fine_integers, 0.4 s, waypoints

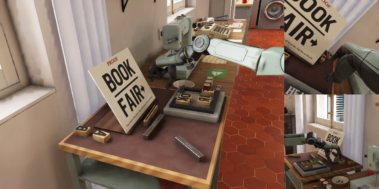R 586 -310 62, 29 -16 -94, 92 -21 32, 37, tips 20 17 148, 19 95 150, 8 53 89, -13 48 79. Base. Camera 453 657 484, 20 -88 -44, -98 -19 -6
58623,-31000,6200,22283,17435,1874,3723,1960,1744,14832,1927,9483,14953,805,5272,8938,-1331,4845,7936,0,0,0

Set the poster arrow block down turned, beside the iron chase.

64244,-30451,6068,24789,19542,3261,3703,1923,1712,14831,1925,9472,14951,808,5265,8890,-1333,4850,7879,-5,0,-4
